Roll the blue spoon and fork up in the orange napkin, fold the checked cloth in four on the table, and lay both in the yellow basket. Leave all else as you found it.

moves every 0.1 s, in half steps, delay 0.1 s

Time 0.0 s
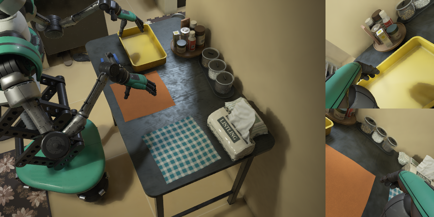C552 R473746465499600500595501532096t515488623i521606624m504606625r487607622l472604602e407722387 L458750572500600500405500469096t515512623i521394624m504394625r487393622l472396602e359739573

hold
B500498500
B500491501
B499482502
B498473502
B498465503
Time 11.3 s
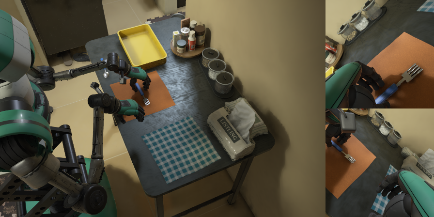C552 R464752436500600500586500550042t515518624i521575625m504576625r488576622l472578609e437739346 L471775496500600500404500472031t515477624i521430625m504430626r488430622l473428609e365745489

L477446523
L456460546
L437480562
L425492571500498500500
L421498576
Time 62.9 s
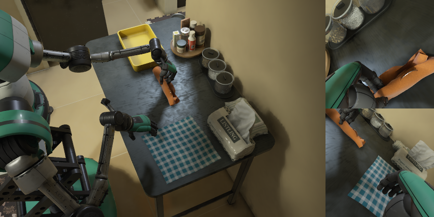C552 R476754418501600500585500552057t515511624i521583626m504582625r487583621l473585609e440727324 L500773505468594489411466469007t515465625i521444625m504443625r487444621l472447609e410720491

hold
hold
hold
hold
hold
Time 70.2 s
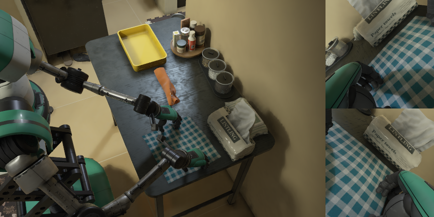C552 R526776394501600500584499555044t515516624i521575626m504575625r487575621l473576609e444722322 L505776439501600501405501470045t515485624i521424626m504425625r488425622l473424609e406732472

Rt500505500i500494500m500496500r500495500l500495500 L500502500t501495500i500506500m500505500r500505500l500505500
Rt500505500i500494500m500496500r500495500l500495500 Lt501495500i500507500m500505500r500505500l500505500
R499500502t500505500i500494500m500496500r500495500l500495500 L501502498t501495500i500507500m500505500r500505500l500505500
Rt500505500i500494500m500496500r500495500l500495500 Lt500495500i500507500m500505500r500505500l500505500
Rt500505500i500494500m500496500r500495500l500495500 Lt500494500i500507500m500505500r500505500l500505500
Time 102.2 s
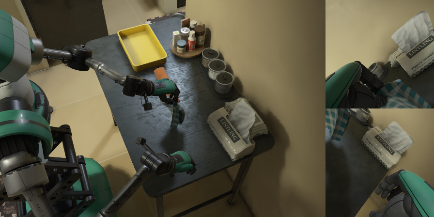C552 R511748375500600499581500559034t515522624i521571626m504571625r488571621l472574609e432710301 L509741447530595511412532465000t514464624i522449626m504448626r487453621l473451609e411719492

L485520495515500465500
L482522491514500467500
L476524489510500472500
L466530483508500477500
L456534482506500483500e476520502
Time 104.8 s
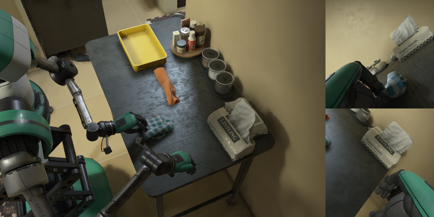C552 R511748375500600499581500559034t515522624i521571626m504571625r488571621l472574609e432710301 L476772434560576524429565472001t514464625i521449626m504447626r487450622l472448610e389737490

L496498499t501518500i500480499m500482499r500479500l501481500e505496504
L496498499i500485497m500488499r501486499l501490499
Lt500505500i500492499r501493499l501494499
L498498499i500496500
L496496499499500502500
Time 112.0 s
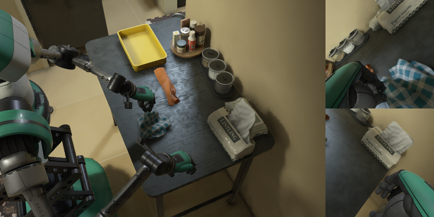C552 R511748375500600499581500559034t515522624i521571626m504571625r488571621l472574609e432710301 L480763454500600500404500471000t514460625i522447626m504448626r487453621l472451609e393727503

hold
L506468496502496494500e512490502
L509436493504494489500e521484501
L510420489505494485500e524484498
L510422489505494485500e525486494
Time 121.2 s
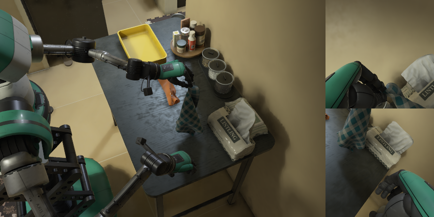C552 R511748375500600499581500559034t515522624i521571626m504571625r488571621l472574609e432710301 L522714444552585510417553485000t514460625i522447626m504448626r487453621l472451609e417708492

L445552510499506496500
L439548510e450530539
L439548510501504498500
L441548510501504498500
L440550512501504498500
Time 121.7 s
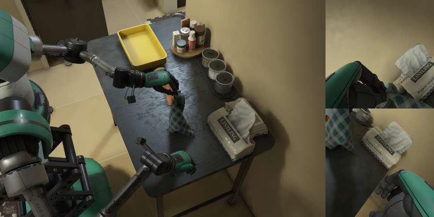C552 R511748375500600499581500559034t515522624i521571626m504571625r488571621l472574609e432710301 L509726446555583507417555489000t514460625i522447626m504448626r487453621l472451609e405717501

L440550512
L441550510
L441548510e449514524
L443550511e449510524
L443550511501500498500
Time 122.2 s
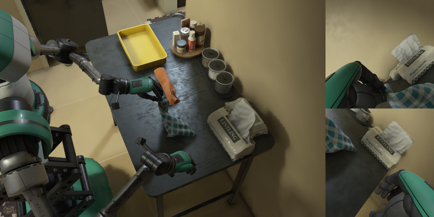C552 R511748375500600499581500559034t515522624i521571626m504571625r488571621l472574609e432710301 L492740449556583506418556490000t514460625i522447626m504448626r487453621l472451609e391723509

L443550511
L443550511
L443550511
L447546511501500503500
L452542510500500506500
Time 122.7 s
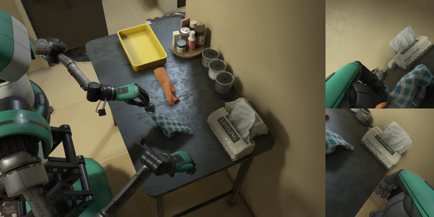C552 R511748375500600499581500559034t515522624i521571626m504571625r488571621l472574609e432710301 L477753452556583506418556490000t514460625i522447626m504448626r487453621l472451609e377726513

L456540510500500506500e469492514
L456538510500500506500
L456538510499500508500
L459534508499500508500
L475522506
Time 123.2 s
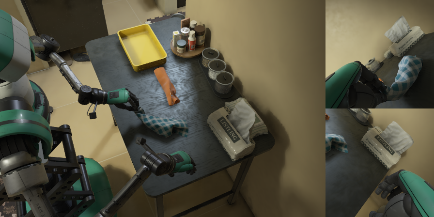C552 R511748375500600499581500559034t515522624i521571626m504571625r488571621l472574609e432710301 L465763455551586506415551490000t514460625i522447626m504448626r487453621l472451609e367725517

L490508503
hold
L500500500
hold
R500500506t500498500i500503500m500503500r500503500l500503500
R507508541500510500500
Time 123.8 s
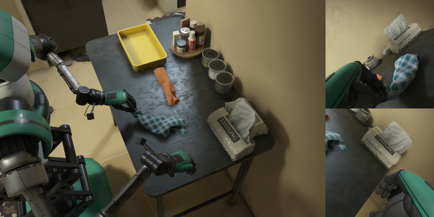C552 R511748375500600499581500559035t515522624i521571626m504571625r488571621l472574609e432710301 L462765455550587506414550490000t514460625i522447626m504448626r487453621l472451609e365724517

R512514579500520500500t500498500r500503500
R516516602500524500500
R517514606501524498500
R514516603501526498500
R511518598501526498500
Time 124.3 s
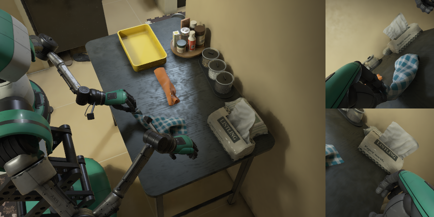C552 R514752396500600499590500544039t515520624i521574626m504574625r487575622l472577609e440722318 L463765455550587506414550490000t514460625i522447626m504448626r487453621l472451609e365724517

R509522582500524500500
R505524568500522500500
R503526556501522498500
R501528556501522498500
R501528556500522500500
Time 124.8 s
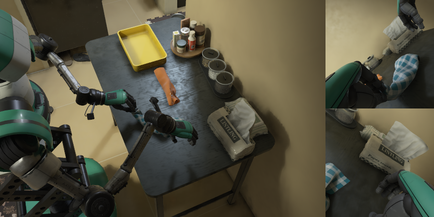C552 R516758415500600500597500524039t515520624i521574626m504574625r487575622l472577609e446729339 L462765455550587506414550490000t514460625i522447626m504448626r487453621l472451609e365724517

R502528554500520500500
R501516532
R500506511
hold
hold
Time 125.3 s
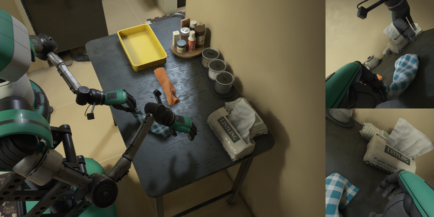C552 R517763424500600499599500513039t515520624i521574626m504574625r487575622l472577609e447732350 L463765455550587506414550490000t514460625i522447626m504448626r487453621l472451609e365724517

hold
R502514530500514500500
R503528561500528500500
R501534568500524500500
R499534551498514499500
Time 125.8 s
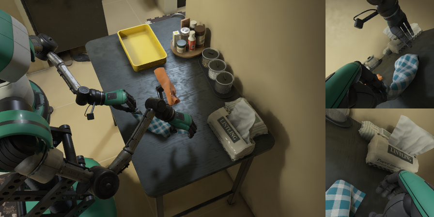C552 R517767431500600500600500501039t515520624i521574626m504574625r487575622l472577609e447732357 L462765455550587506414550490000t514460625i522447626m504448626r487453621l472451609e365724517

R497522526
R499508508501502498500
R500498500
hold
R499502502
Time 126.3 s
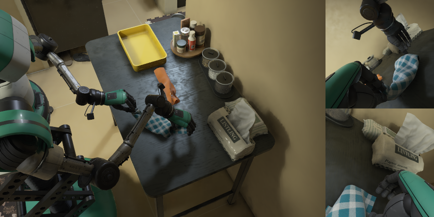C552 R517770436500600499600500497039t515520624i521574626m504574625r487575622l472577609e447732365 L462765455550587506414550490000t514460625i522447626m504448626r487453621l472451609e365724517

R498514506499500502500
R497526509
R497530508
R497526501
R499516497
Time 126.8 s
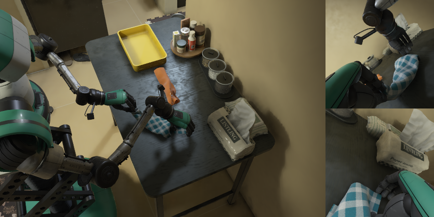C552 R517775438499600499600501497039t515520624i521574626m504574625r487575622l472577609e446732367 L462765455550587506414550490000t514460625i522447626m504448626r487453621l472451609e365724517

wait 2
Rt501499500
Rt501503500i500496500m500497500r500497500l500497500
R498504499t501505500i500494500m500495500r500495500l500495500
R496500499
R494500498i500494500m500495500r500495500l500495500
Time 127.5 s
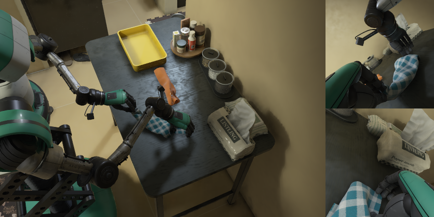C552 R517776437499600499600501497036t515521624i521571626m504572625r488572622l472574609e446733367 L462765455550587506414550490000t514460625i522447626m504448626r487453621l472451609e365724517

R494500498t500504500i500494500m500495500r500495500l500495500
R494500498i500494500m500495500r500495500l500495500
R494500498t500503500i500494500m500495500r500495500l500495500
R494500498t500504500i500494500m500495500r500495500l500495500
R494500498i500494500m500495500r500495500l500495500
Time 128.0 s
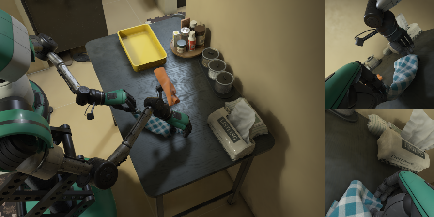C552 R515776437500600499600500497021t515527624i521563626m504564625r488565622l472567609e445733366 L462765455550587506414550490000t514460625i522447626m504448626r487453621l472451609e365724517

R494500498t499504500i500493499m500495500r500495500l500494500
R494500498t499504500i500493499m500495500r500495500l500494500
R494500500t499504500i500494500m500495500r500495500l501494500e503500492
R494500500t500504500i500496500m500495500r500495500l501494500
R494500498t500504500i500495499m500495500r500495500l500494500
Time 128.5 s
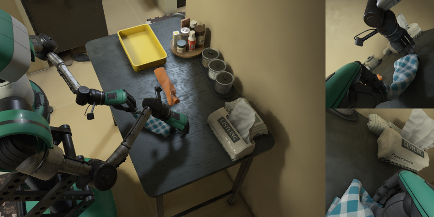C552 R514776437500600499600500497007t515533624i521553625m504557625r487557622l472558609e445734365 L462765455550587506414550490000t514460625i522447626m504448626r487453621l472451609e365724517

R494500498t500504500i500494499m500495500r500495500l500495500
R494500498t500505500m500495500r500495500l500495500
R494500500t500505500m500495500r500495500
Rt500506500m500496500r500496500
R498498499
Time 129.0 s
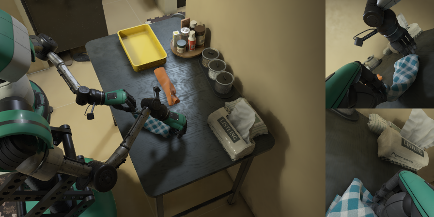C552 R512776437500600499600500497000t515536625i522550626m504550626r487550622l472550610e444734364 L462765455550587506414550490000t514460625i522447626m504448626r487453621l472451609e365725517

R496486492t501509497i499495498m500497498l500499500
R495470485t501515495i499492497m501494497
R495458483t502519493i498489496m501493497
R495456483
R495458483
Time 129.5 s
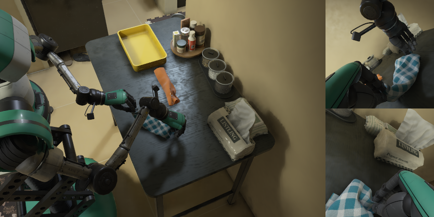C552 R512772435500600499600500497000t515537625i522551626m504549626r487547622l472549609e445734361 L463765455550587506414550490000t514460625i522447626m504448626r487453621l472451609e365725517

R495462483
R497476490501500498500i500490496
R499490497
R500498500
hold
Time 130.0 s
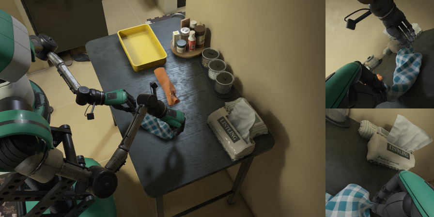C552 R510763431500600499600499497000t514536625i521549625m504548626r487547622l472549609e445734359 L462765455550587506414550490000t514460625i522447626m504448626r487453621l472451609e365725517

hold
R500478494501494496500 L513472505502498505500
R500456487502486490500 L528444512505494510500
R501444485502482488500 L534428512505494510500
R501446485504480489500e511488464 L532430512504494512500e550482503
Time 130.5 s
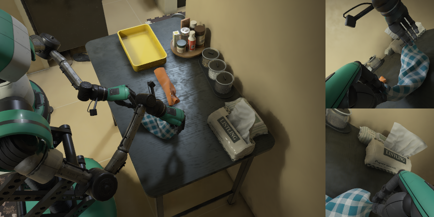C552 R511757430505600500600495503000t515536625i521549625m504548626r487547622l472549609e446734356 L466758457546588509412547489000t514460625i522447626m504448626r487453621l472451609e368724518

R503444486504480489500e511486464 L535432515506494513500e554480503
R504444484502482488500e509486465 L537434520507492511500e554480498
R504446484502482488500 L542440524501492509500
R507446481502482488500 L547446530498492506500
R508448479502480488500 L549452535497492503500
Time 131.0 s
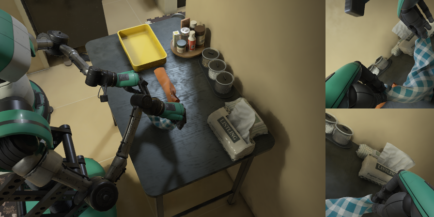C552 R512743426515599504597484520000t515536625i521549625m504548626r487547622l472549609e448731347 L476742462537592514409539485000t514460625i522447626m504448626r487453621l472451609e381719517

R513450477501480485500 L550454537495492502500
R513452475502480484500 L552456538495492502500
R516452474502480484500 L552456538495492502500e534476500
R517454472502480484500 L553456536495492502500
R516458474501482485500 L549460535495494502500
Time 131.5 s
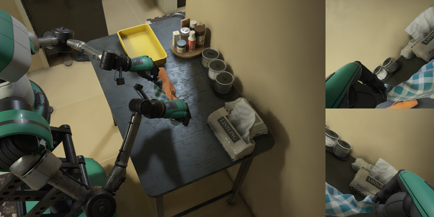C552 R516730420527596509588471537000t515536625i521549625m504547626r487547622l472549609e448727337 L490731472533593513409535477000t514460625i522447626m504448626r487453621l472451609e389714517

R508472484502490490500 L530474522497496501500
R502488494501496496500
hold
hold
hold
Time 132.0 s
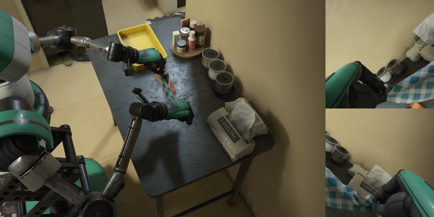C552 R518726417532594512584466542000t515536625i521549625m504547626r487547622l472549609e448724331 L495726475532594513410534474000t514460625i522447626m504448626r487453621l472451609e394711516

hold
hold
hold
hold
hold
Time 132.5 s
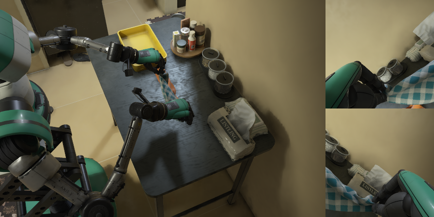C552 R518726417532594512584466542000t515536625i521549625m504547626r487547622l472549609e448724331 L495726475532594513410534474000t514460625i522447626m504448626r487453621l472451609e394712516

hold
hold
hold
hold
hold
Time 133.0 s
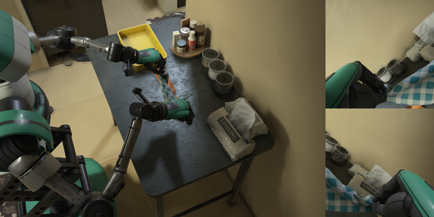C552 R518726417532594512584466542000t515536625i521549625m504547626r487547622l472549609e448724331 L495727475532594513410534474000t514460625i522447626m504448626r487453621l472451609e394712516

hold
hold
hold
hold
hold
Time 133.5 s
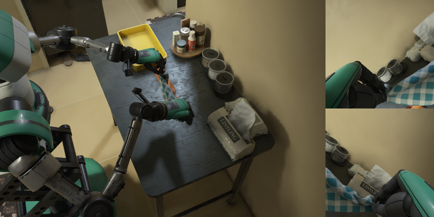C552 R518726417532594512584466542000t515536625i521549625m504547626r487547622l472549609e448724331 L495727475532594513410534474000t514460625i522447626m504448626r487453621l472451609e394712516

hold
hold
hold
hold
hold
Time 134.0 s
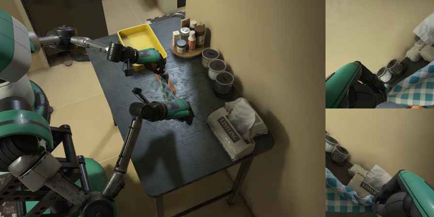C552 R518726417532594512584466542000t515536625i521549625m504547626r487547622l472549609e448724331 L495727475532594513410534474000t514460625i522447626m504448626r487453621l472451609e394712516

hold
R491528495501500496500 L490528498501500496500
R479556488503500492500 L479556494503500492500
R464570483503500491500e449516452 L464568489503500492500
R454562479503500491500 L453560483503500491500
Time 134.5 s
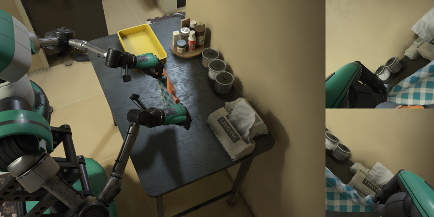C552 R515733416535593513583463541000t515536625i521549625m504547626r487547622l472549609e444726328 L492734475535593514411537474000t514460625i522447626m504448626r487453621l472451609e390714516

R448558479503500491500 L448558479505500491500
R446556478503500491500 L446558478505500491500e456522503
R446556478503500492500 L447558481503500491500e457518501
R448556479503500492500 L448556479503500492500e458520500
R448554479503500492500 L450554480503500492500e462520495
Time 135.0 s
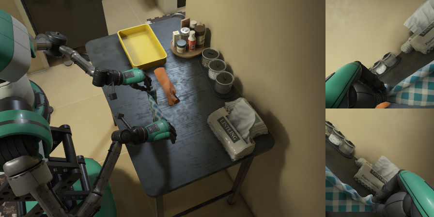C552 R503747411542589515580455540000t515536625i521549625m504547626r487547622l472549609e429729316 L480747470542589516414545476000t514460625i522447626m504448626r487453621l472451609e378720517

R450554480502500494500 L450554480502500494500e464520493
R450552480501498496500 L450552480502500494500e466518494
R452552480501500496500 L452552480e469516493
R456548482 L457548482503500499500e473514492
R459542485 L461542484e476512491
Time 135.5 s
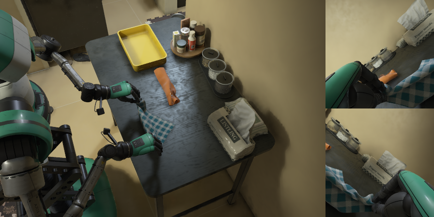C552 R489761406547587518577450539000t515536625i521549625m504547626r487547622l472549609e415729309 L466762465546587518416550477000t514460625i522447626m504448626r487453621l472451609e369725516

R461540484 L463540484e477510492
R465538485 L464538487e481510493
R477526492 L477526492e489506496
R492510497 L491510497
hold
